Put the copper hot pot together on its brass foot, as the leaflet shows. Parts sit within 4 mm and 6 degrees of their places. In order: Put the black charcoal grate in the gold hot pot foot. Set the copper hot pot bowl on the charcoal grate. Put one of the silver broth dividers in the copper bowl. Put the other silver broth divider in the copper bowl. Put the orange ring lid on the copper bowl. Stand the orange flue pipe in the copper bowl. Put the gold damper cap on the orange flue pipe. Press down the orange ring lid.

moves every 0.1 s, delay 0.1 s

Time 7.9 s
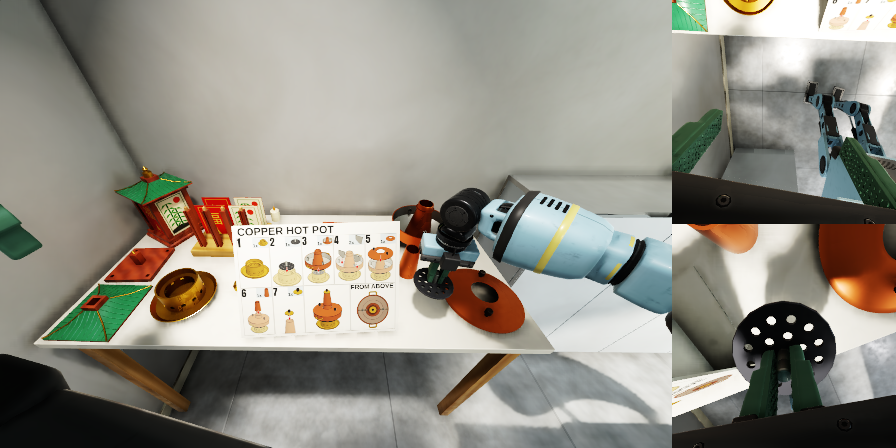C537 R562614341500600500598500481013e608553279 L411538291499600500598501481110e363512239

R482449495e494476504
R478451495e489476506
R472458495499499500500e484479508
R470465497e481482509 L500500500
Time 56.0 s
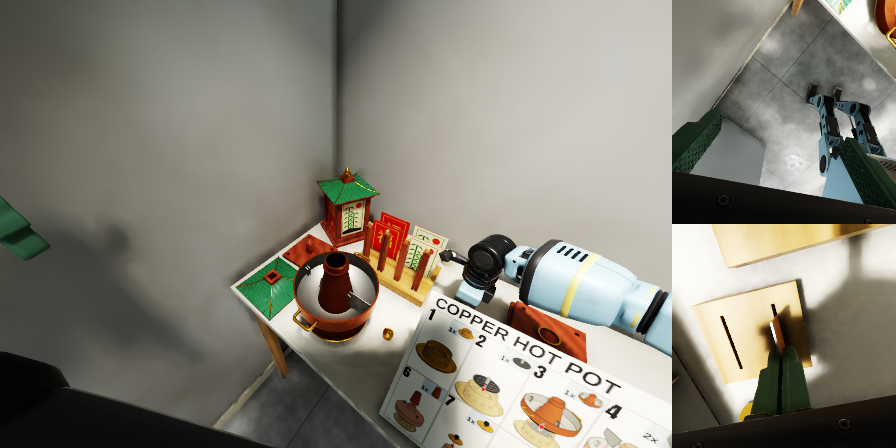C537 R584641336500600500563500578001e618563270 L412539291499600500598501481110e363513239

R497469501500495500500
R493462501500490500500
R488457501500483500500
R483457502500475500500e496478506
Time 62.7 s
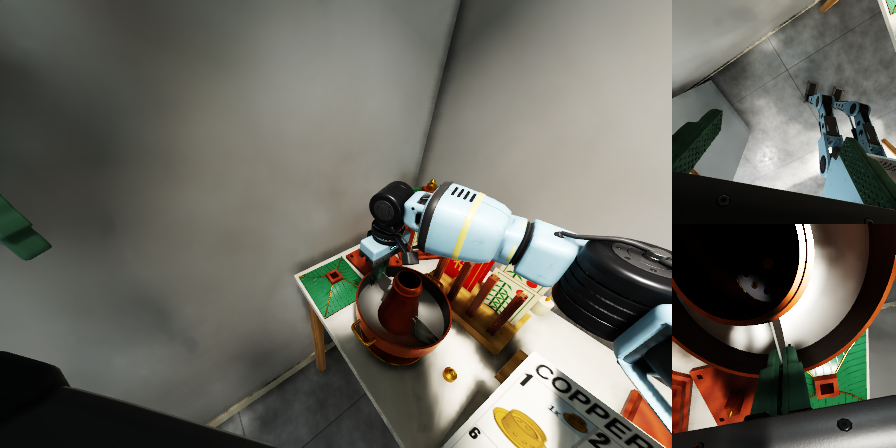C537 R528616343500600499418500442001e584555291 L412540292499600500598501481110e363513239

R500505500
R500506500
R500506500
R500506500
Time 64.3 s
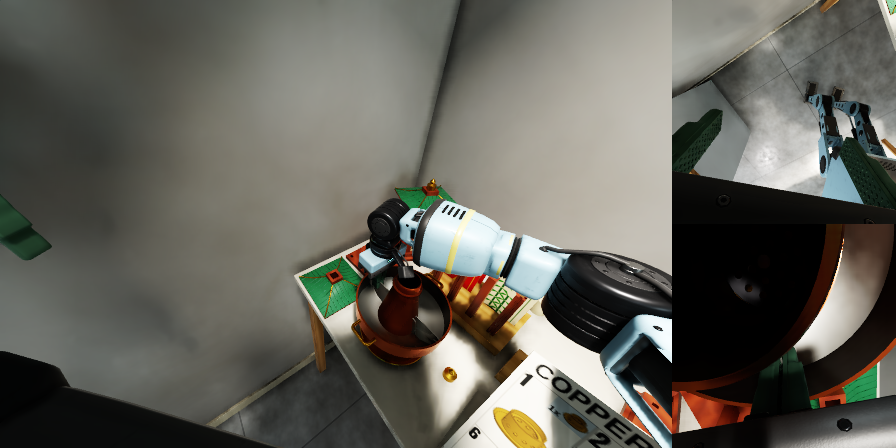C537 R528626344500600499419500442001e582560290 L412540292499600500598501481110e363513240

R500500500
hold
hold
hold
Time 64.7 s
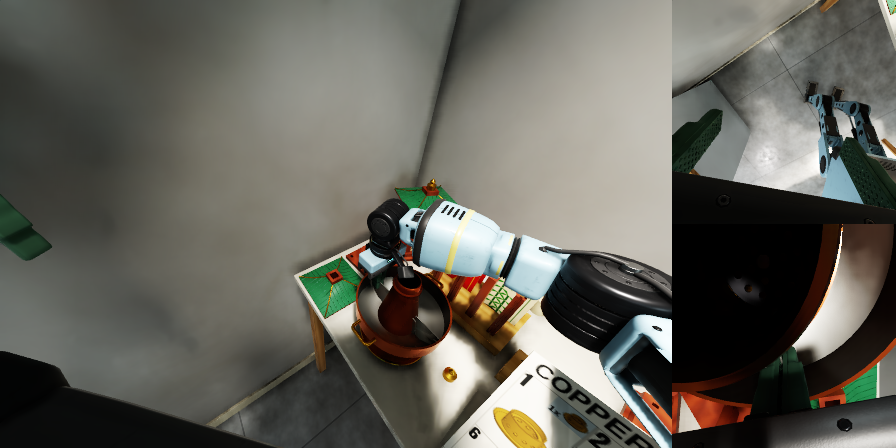C537 R528626343500600499419500442001e582560290 L412540292499600500598501481110e363513239

hold
hold
R500500500500501500517
hold
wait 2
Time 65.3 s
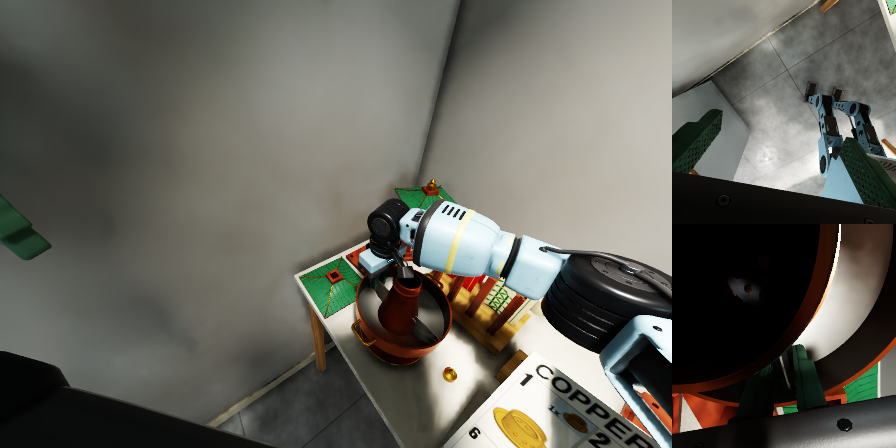C537 R528626343500600499418500443018e583560290 L412540292499600500598501481110e363513239

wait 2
R500495500
R500488500
R501478500
R501470500
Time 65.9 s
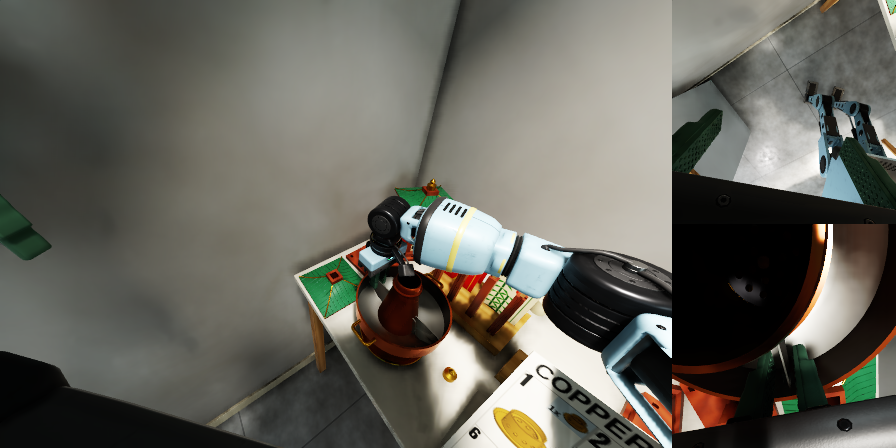C537 R528623343500600499418500443018e583559290 L412540292499600500598501481110e363513239

R505463501500504500500
R511460501500510500506
R521461501500519500500e515478496
R530464502500528500507e521479493
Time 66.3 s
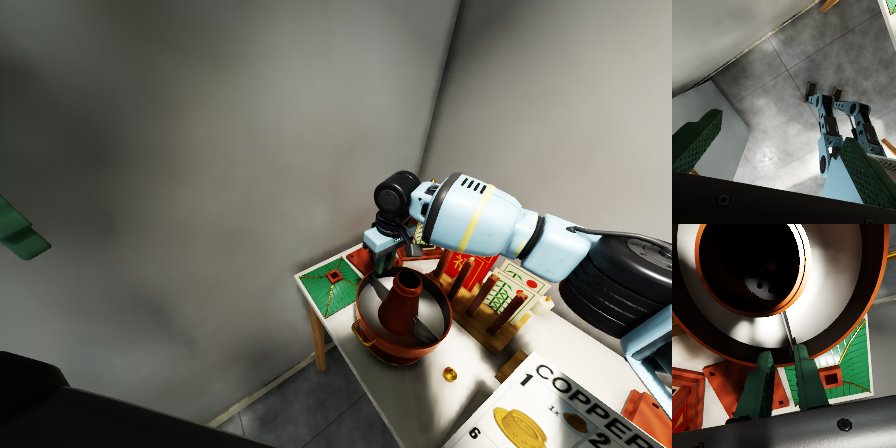C537 R530608344500600500414500449024e586552290 L412540292499600500598501481110e363513239

R539468500500536501500e527483490
R544472496499540501507e531487486
R546474492500543500500e533488483
R545480486500544500504e535491480
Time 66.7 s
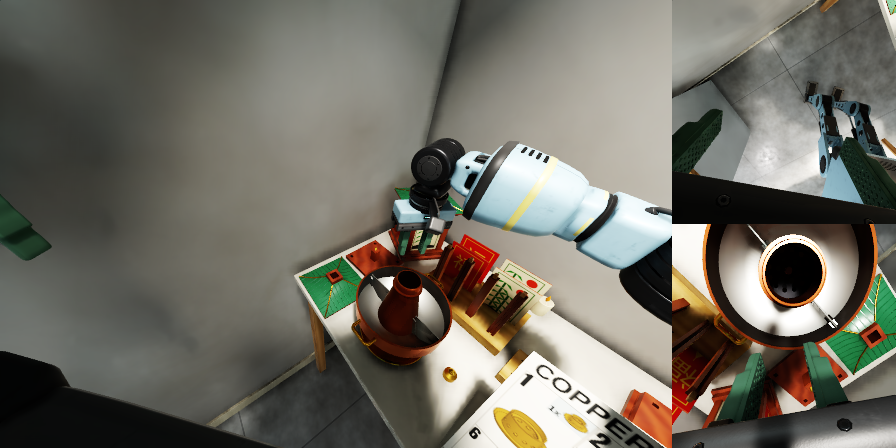C537 R546593344499600500400499498038e598544286 L412540292499600500598501481110e363513239

R544485481499544500500e536493477
R542488477499545500500e535495474
R540491473500545500500e535497471
R539491471500545500500e534496468
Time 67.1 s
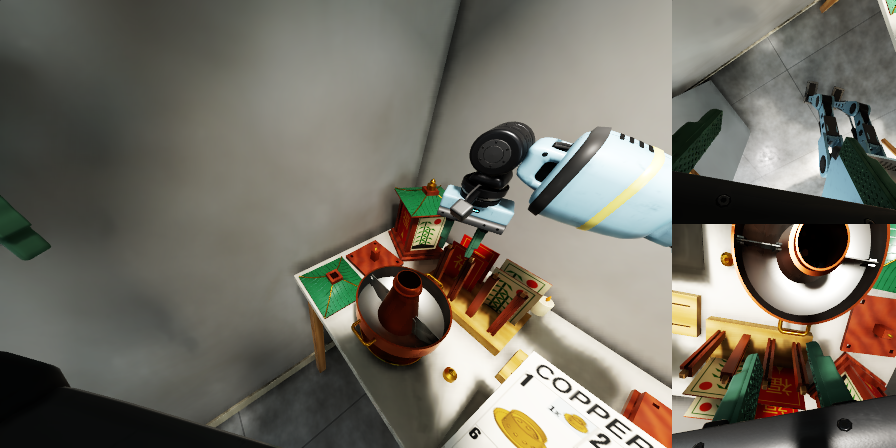C537 R566586336500600500421500561042e613541276 L412540292499600500598501481110e363513239

R537493468499545500500
R535492467499544500500
R531493469499540500500
R525494473500535500500
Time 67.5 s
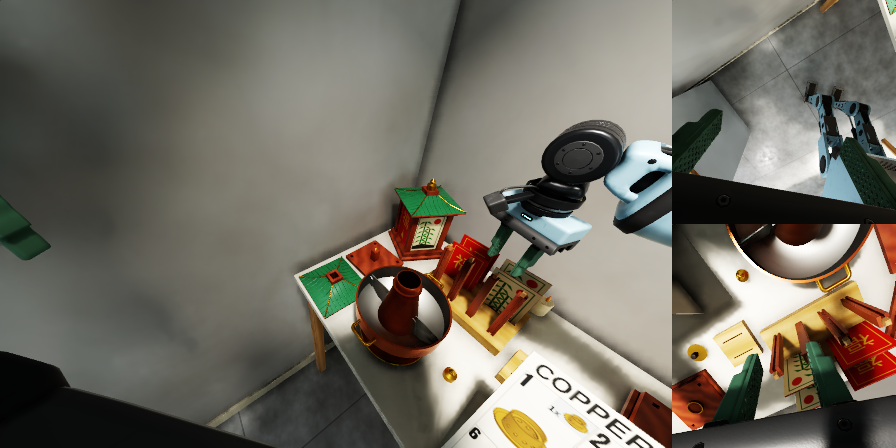C537 R583582322500600500478500597042e628540261 L412540292499600500598501481110e363513239

R517495481500525500500
R511497488499515500500
R505499495499507500500
R501500499
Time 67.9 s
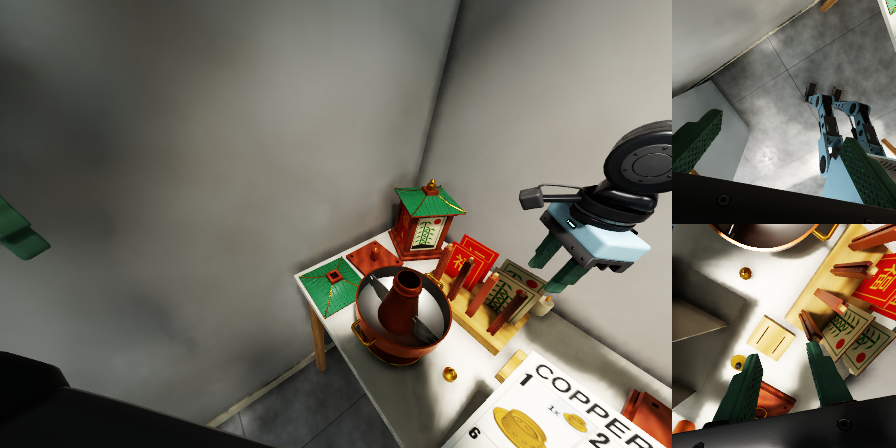C537 R591580313500600500517500599042e634540251 L412540292499600500598501481110e362513239

hold
hold
B500499498
B499498492
B498496483
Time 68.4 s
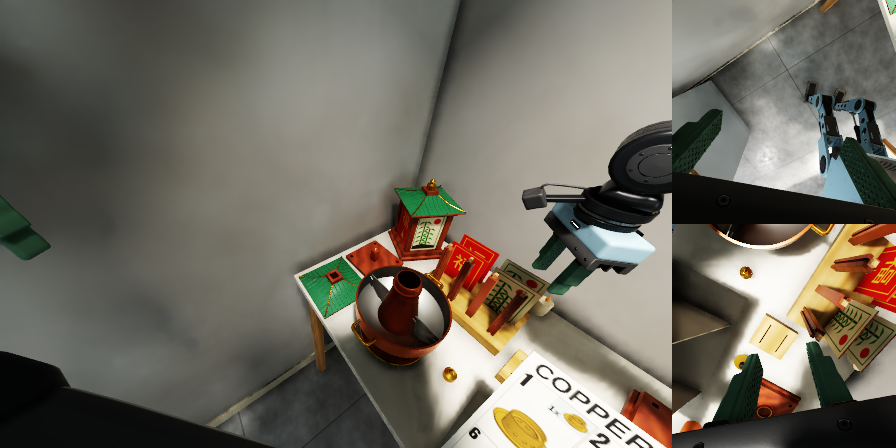C537 R591580313500600500519500598042e635540251 L412540292499600500598501481110e363513239

B498493474
B497490466
B496488458
B495486450
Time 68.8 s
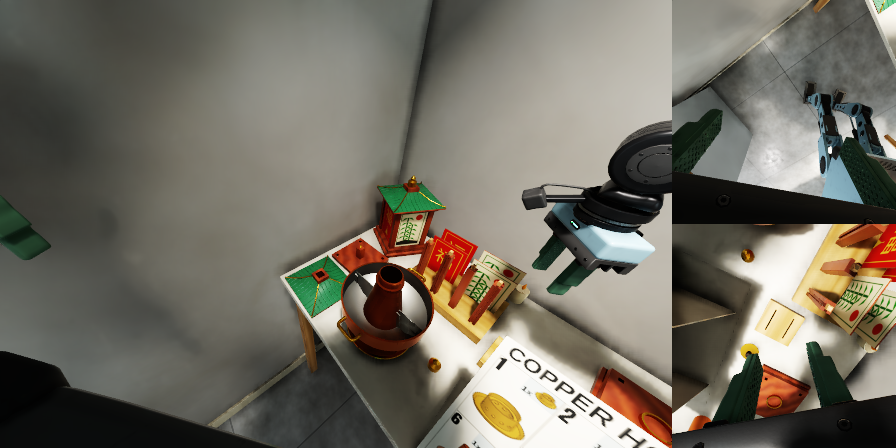C537 R592580313500600500519500598042e635540250 L412540292499600500598501481110e363513239

B495485444
B494483438
B493481433
B493480428
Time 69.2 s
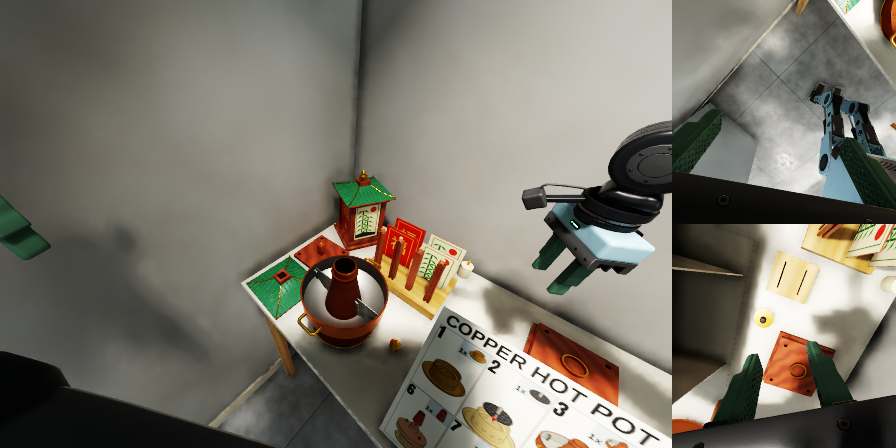C537 R591580313500600500519500598042e635540250 L412540292499600500598501481110e363513239

B492480424
B492479422
B492478420
B492478420
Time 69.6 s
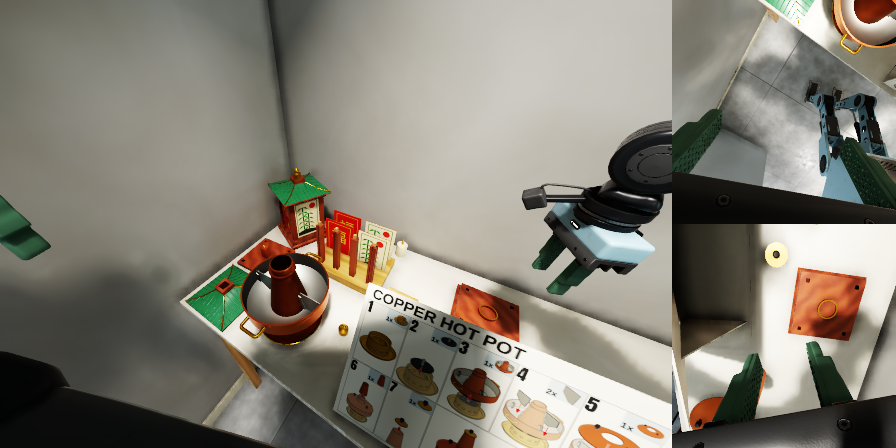C537 R591580313500600500519500598042e635540250 L412540292499600500598501481110e363513239

B492479420
B492479422
B492479424
B492480428
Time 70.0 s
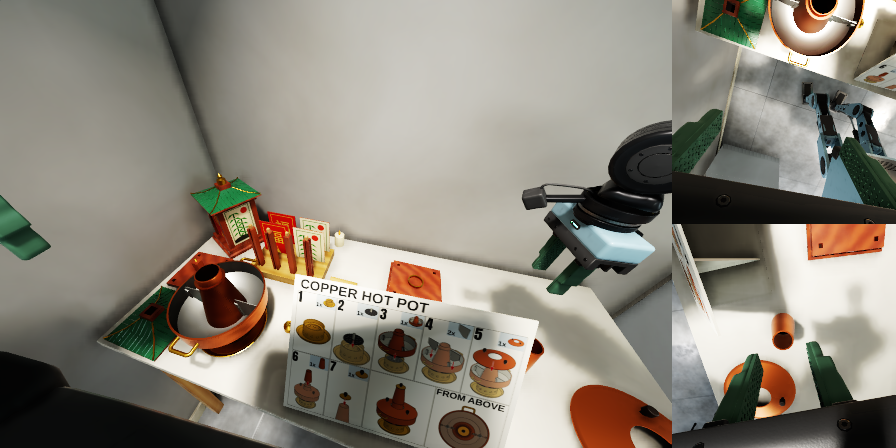C537 R591580313500600500519500598042e634540250 L412540292499600500598501481110e362513239

B493482432
B494483437
R499500500 B494484443
B495486449
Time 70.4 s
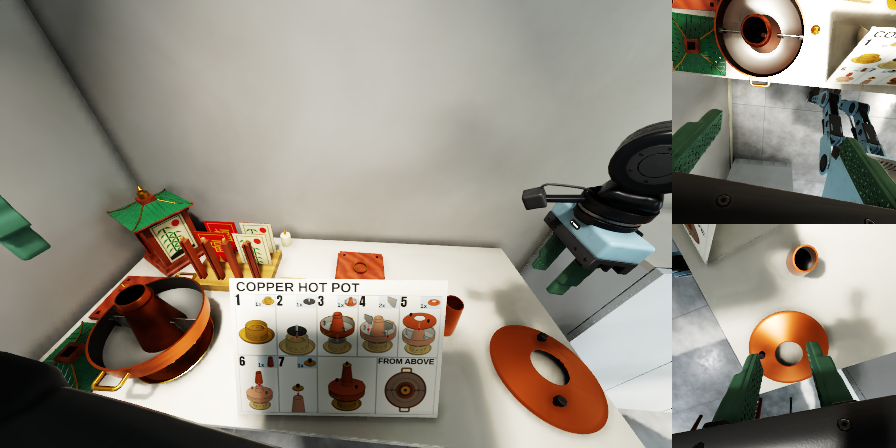C537 R591580313500600500519500598042e636540247 L412540292499600500598501481110e364513242

B496488456
B497491465
B498493474
B498495482
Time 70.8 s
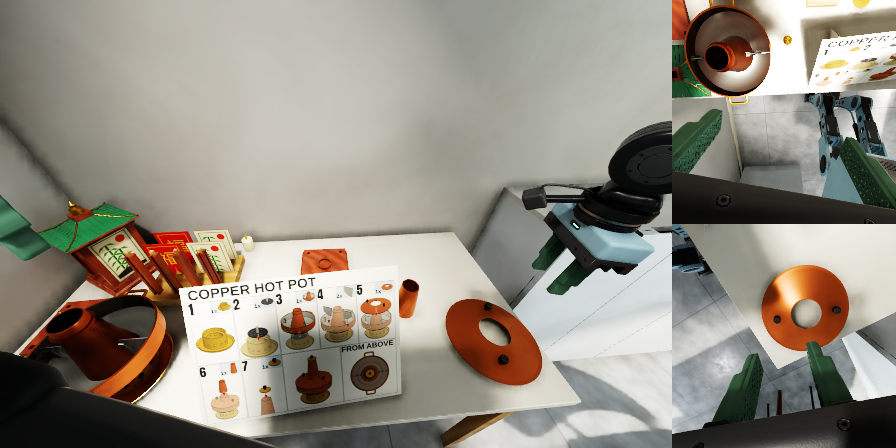C537 R591580313500600500519500598042e634540251 L412539292499600500598501481110e362513239

B499497490
hold
hold
hold
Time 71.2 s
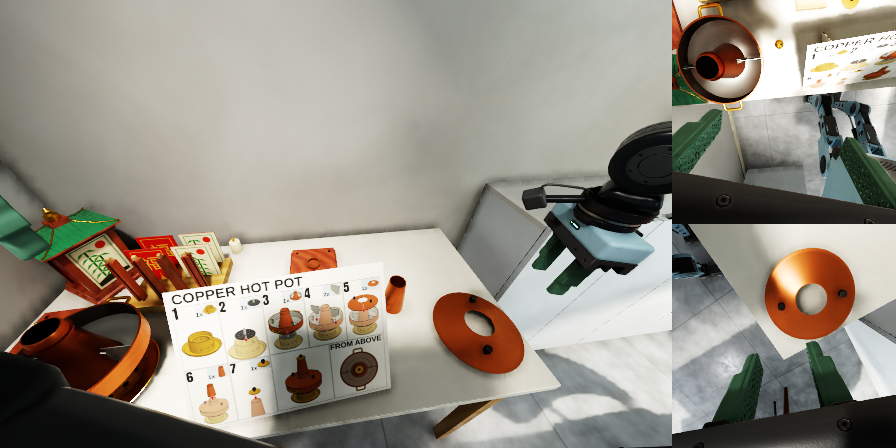C537 R591580313500600500519500598042e634540251 L412540292499600500598501481110e362513240

hold
hold
R500506500
R500513500
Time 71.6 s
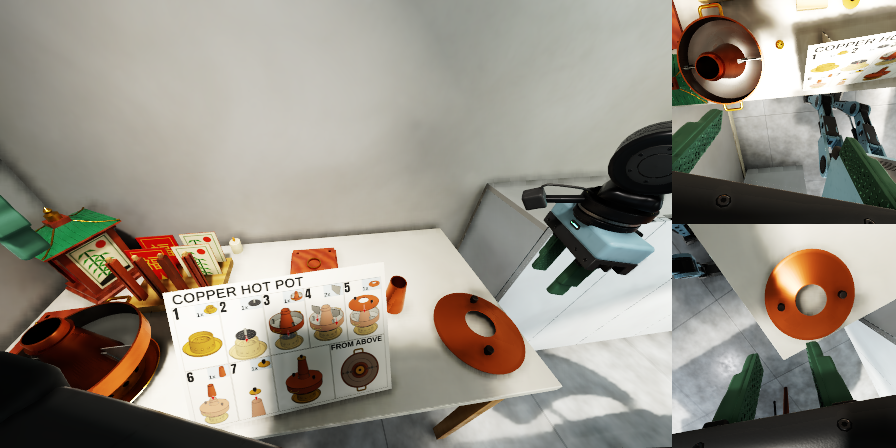C537 R591580313500600500519500598042e635540251 L412540292499600500598501481110e363513239

R501524499
R502534498500501500500
R501543498
R501548498
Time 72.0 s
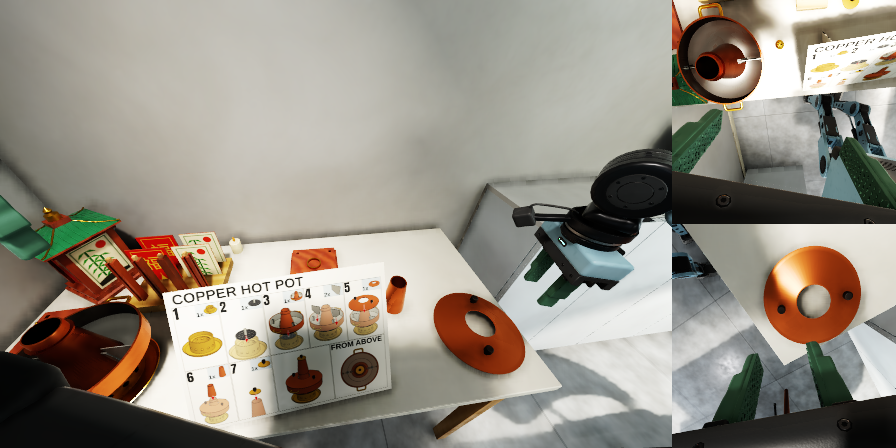C537 R592592312500600500519500598042e636547249 L412540292499600500598501481110e363513239

R502551498500501500500e502516496
R502551498
R501550499501501500500
R501550498
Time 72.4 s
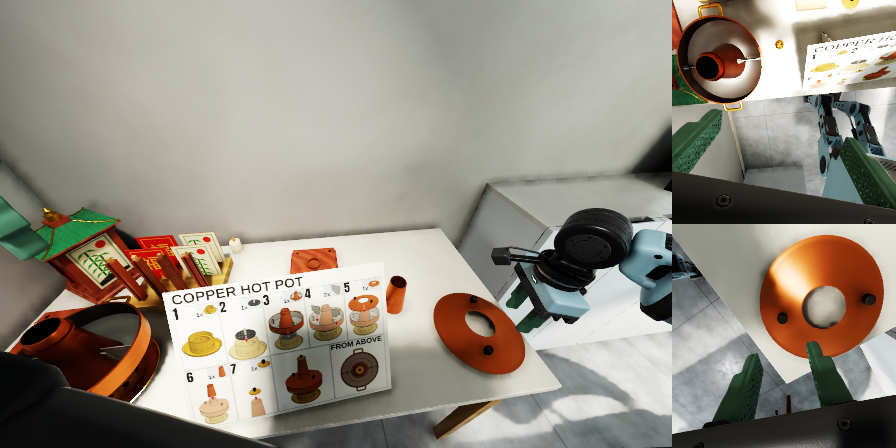C537 R592612312500600500520500598042e636552248 L412540292499600500598501481110e363513239

R501545498500501500500
R501538499
R501527499
R500517499
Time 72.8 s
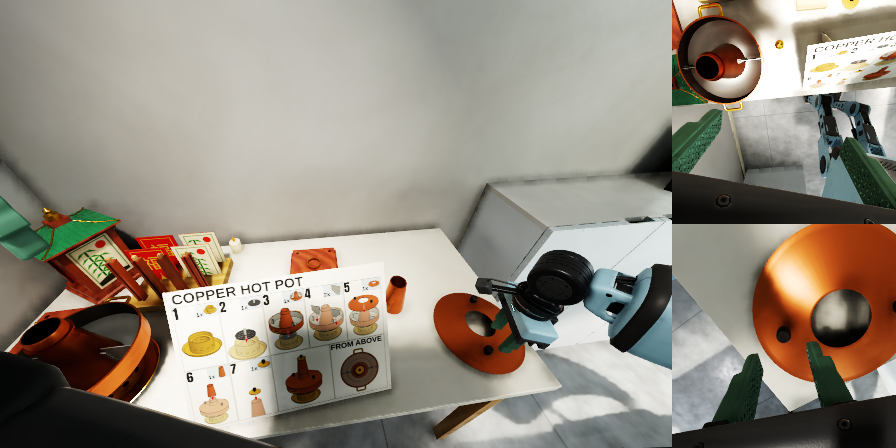C537 R593632311500600500522500598042e635561248 L412540292499600500598501481110e363513239

R500507500
hold
hold
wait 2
R500501500500500500493
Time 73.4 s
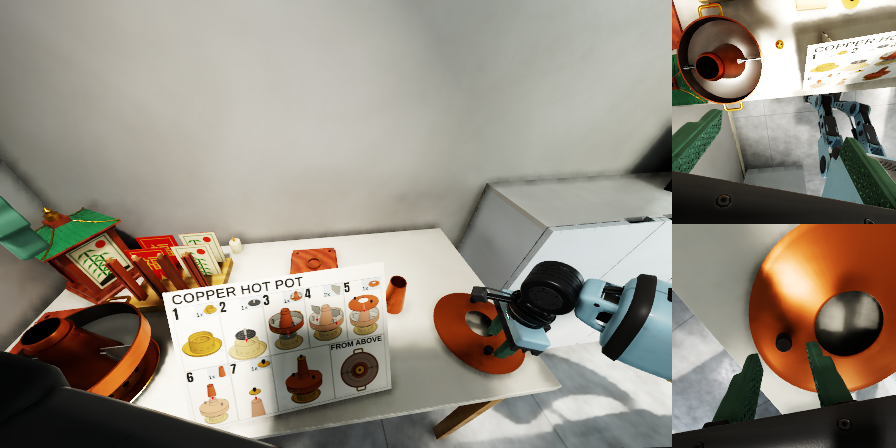C537 R593636311500600500522500598042e635562248 L412540292499600500598501481110e363513239

R500504500e499498502
R499506500
R500505500500500500495
R500506500
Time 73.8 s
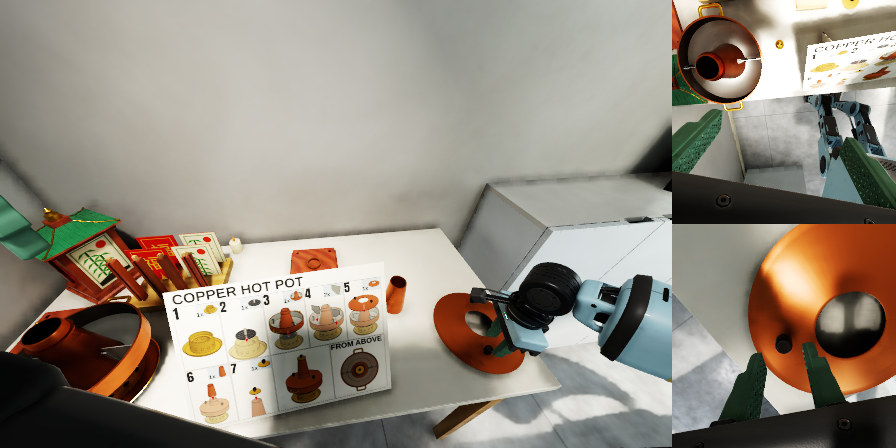C537 R593638311500600500521500598035e635562249 L412540292499600500598501481110e363513239

R500505500
R500506500
R500506500
R500506500
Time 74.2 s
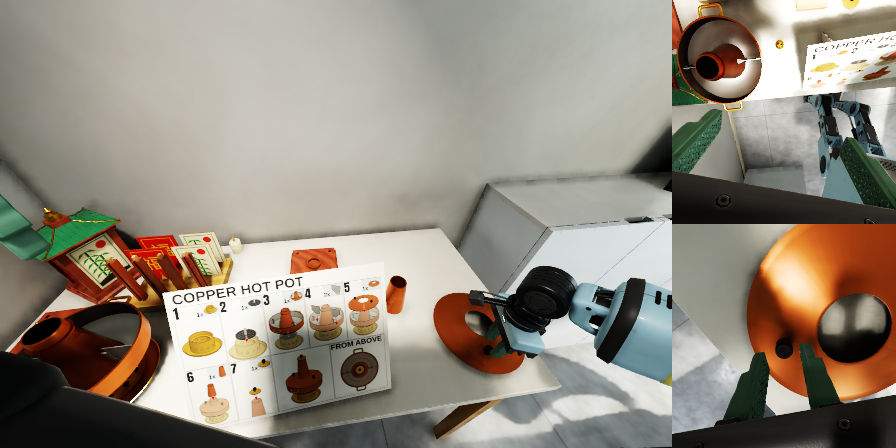C537 R593640311500600500522500598030e634563249 L412540292499600500598501481110e363513239

R500505500
R500505500
R500506500
R500506500
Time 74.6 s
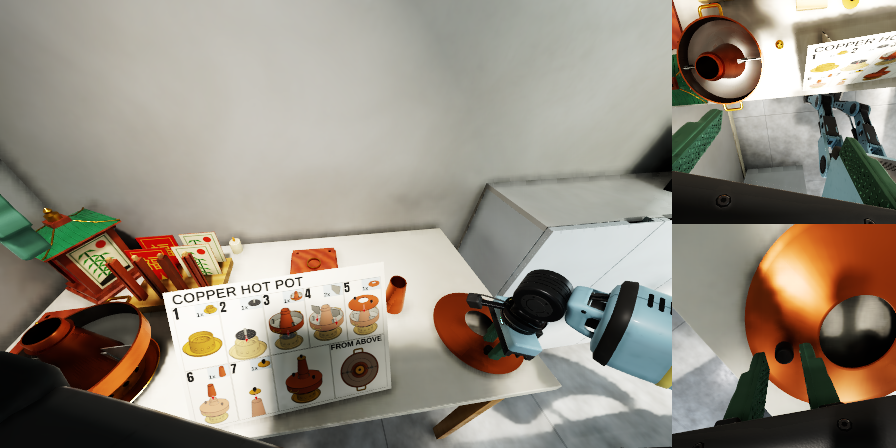C537 R593643311500600500521500598030e634564249 L412540292499600500598501481110e363513239

R500505500
R500505500
R500506500
R500506500
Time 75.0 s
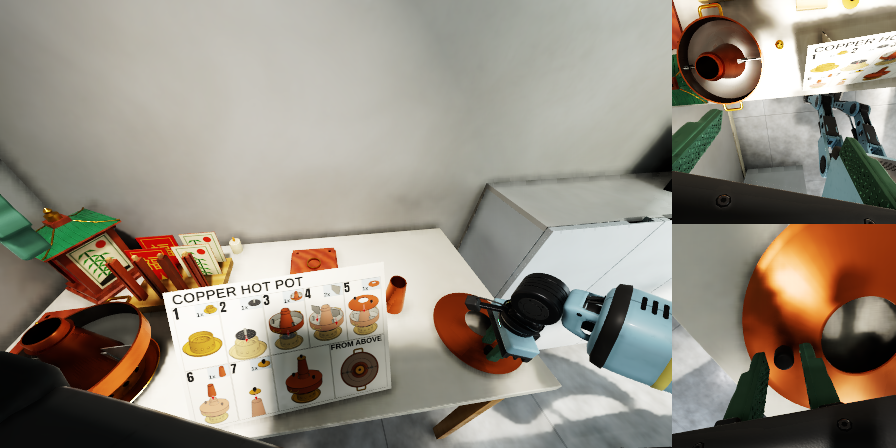C537 R593645311500600500522500598030e634565250 L412540292499600500598501481110e363513239

R500506500
R500500500
hold
hold
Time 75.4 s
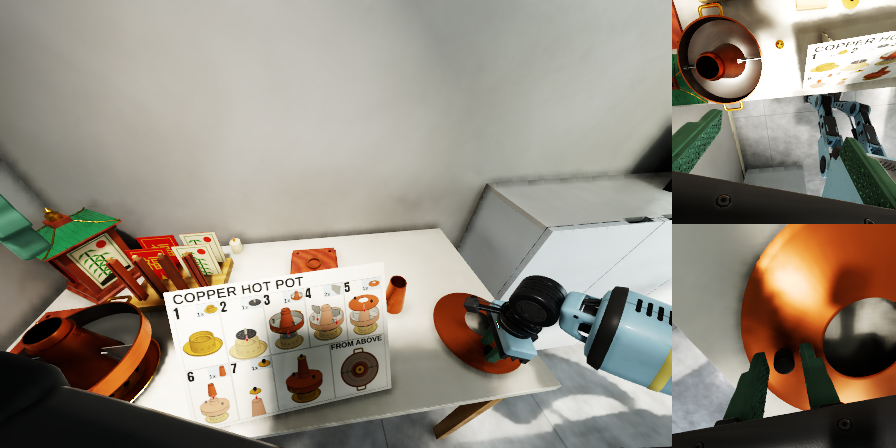C537 R593647311500600500521500598030e633566250 L412540292499600500598501481110e363513240

hold
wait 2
R500500501500500500470
hold
hold
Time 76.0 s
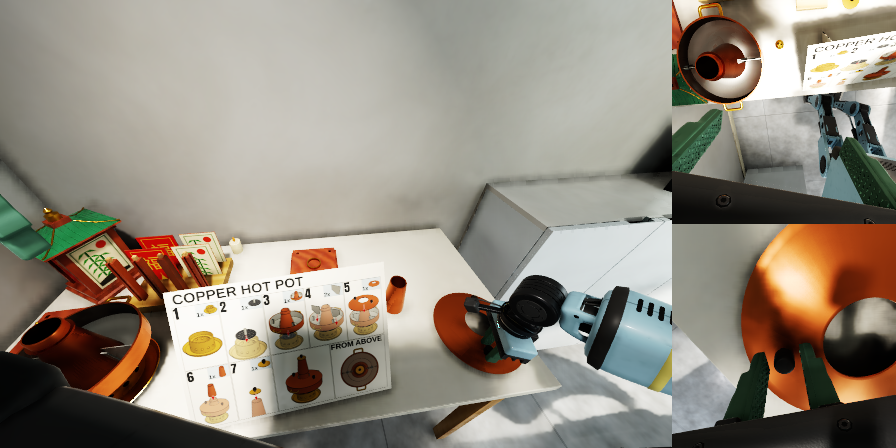C537 R593647311500600500521500598030e633566250 L412540292499600500598501481110e363513239

hold
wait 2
R500497500
R500493500
R499484500
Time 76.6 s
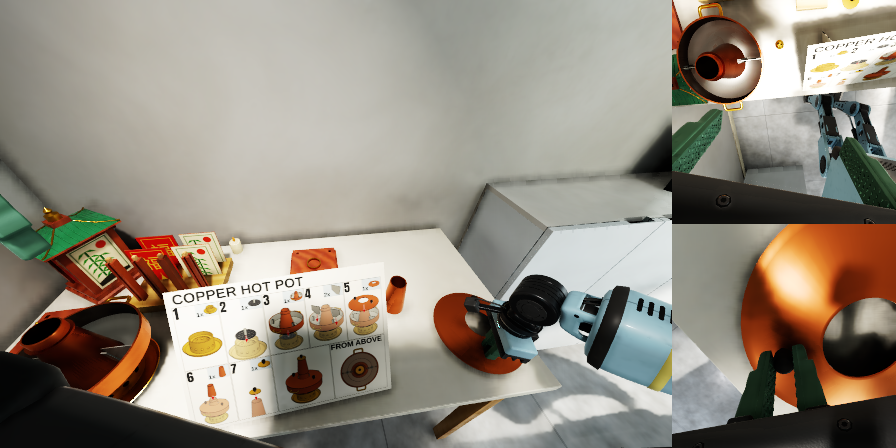C537 R593646311500600499521501598017e633566250 L412540292499600500598501481110e362513239

R499475500
R499466501
R499458502501499499500
R495455504501497500500
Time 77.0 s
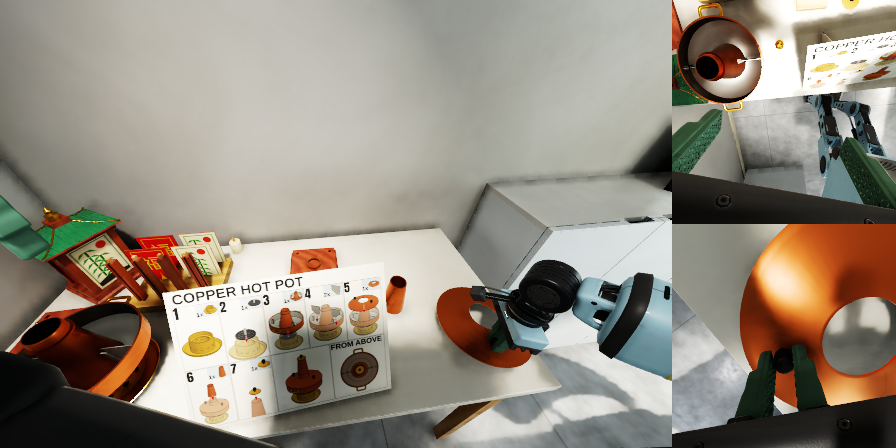C537 R592632311500600499521501598018e635561249 L412540292499600500598501481110e362513239

R490455507501495500500
R484457510501493500500e495482513
R479458513501491500500e492482517
R477459513501490499500e489484520
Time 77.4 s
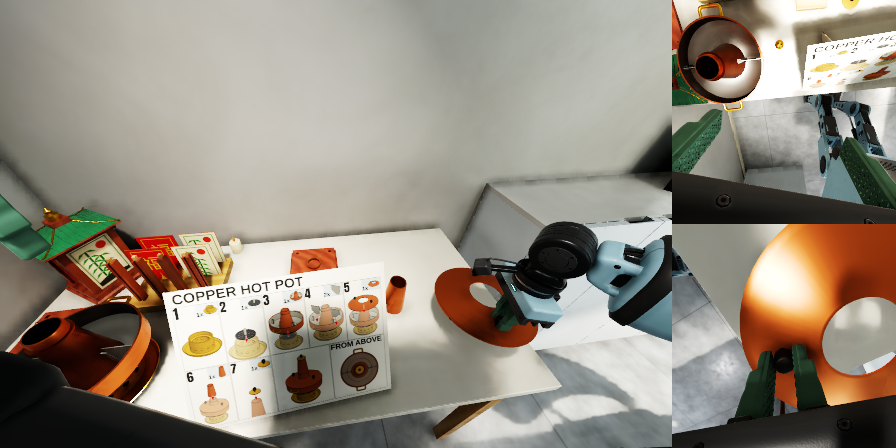C537 R587615314500600499513501599018e634555252 L412540292499600500598501481110e362513239

R475459513502489499500e488484520
R474460512502489500500e487483519
R474459511501489500500
R474459509501489500500
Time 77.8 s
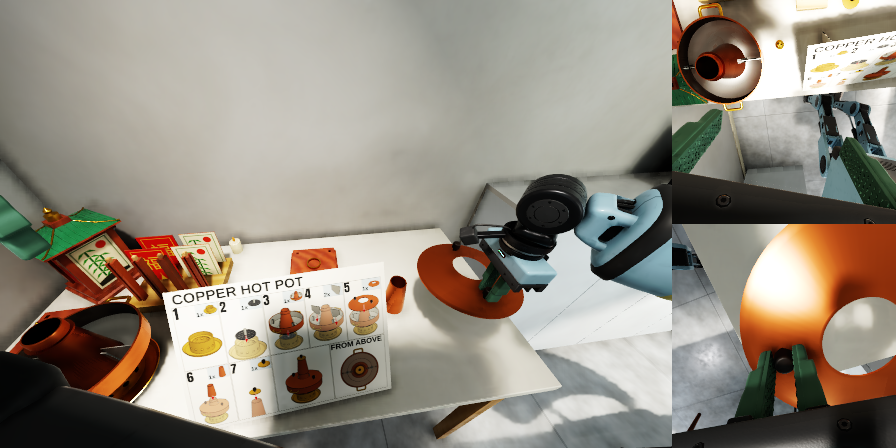C537 R576597319500600499496501600018e628548261 L412540292499600500598501481110e363513239

R473460509501489500500
R472461508501489500500
R471462507501489500500
R468467507502488501500e478481517
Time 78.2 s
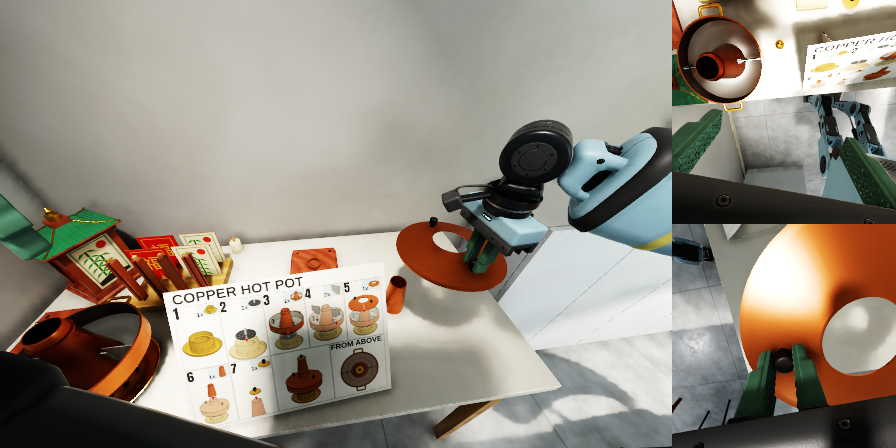C537 R564580323501600499479501598018e620541270 L412540292499600500598501481110e363513239

R464474507502486501500e475483518
R459482508501484500500e471488520
R455488508501483500500e467492521
R453490509501482500500e465493519
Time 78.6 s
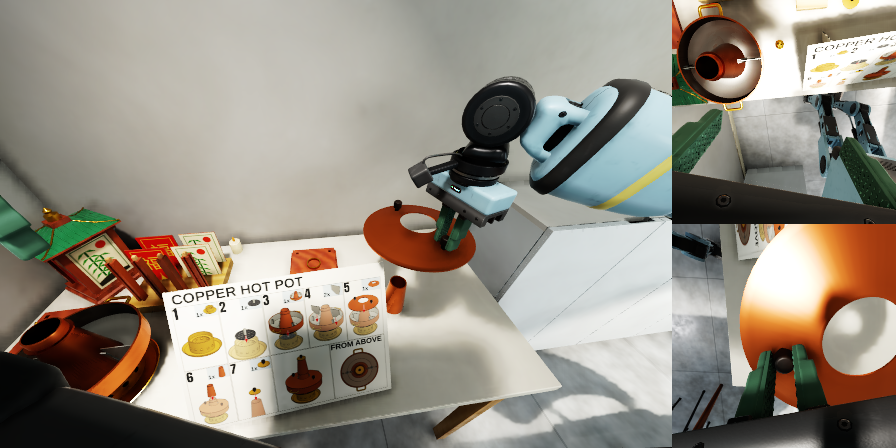C537 R547570326501600499457501590018e608533278 L412540291499600500598501481110e362513239

R454491509502482501500e464493517
R459493508501484501500e466495514
R465494507501486501500e470496511
R475495506501490501500
